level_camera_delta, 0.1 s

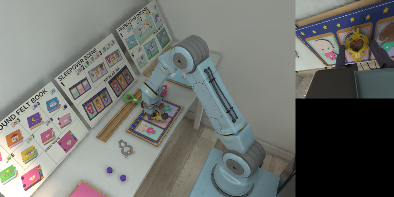R 2 953 787, -2 100 2, 53 0 85, 54. Camera 1751, -1 72 69, 100 1 0

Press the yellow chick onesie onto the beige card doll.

R500504499500500500494
